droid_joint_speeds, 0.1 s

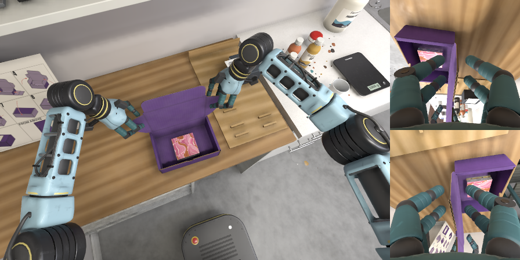R joints 79 20 -66 52 88 -87 -144, 624 -107 1076, 3 37 -93, -99 13 2, 31, tips 19 -23 131, 19 23 131, -19 23 131, -19 -23 131. L joints 78 28 -65 53 89 -89 -150, 625 176 1076, 3 -37 -93, 99 13 -2, 30, tips 19 23 131, 19 -23 130, -19 -22 130, -19 23 130. Torso joints 797. Base. Camera 316 75 1638, 36 -13 -92, -31 -95 1

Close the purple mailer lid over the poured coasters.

[-0.09, 0.19, -0.04, 0.58, -0.33, 0.23, 1.39, 0.78, 0.000, 0.000, 0.000, 0.000, 0.000, 0.000, 0.000, 0.000, 0.000, 0.000, 0.000, 0.000, -0.16, 0.28, 0.01, 0.73, -0.30, 0.33, 1.40, 0.79, 0.000, 0.000, 0.000, 0.000, 0.012, -0.004, 0.000, 0.009, -0.004, 0.000, -0.014, -0.004, 0.000, 0.000, 0.000, 0.00]
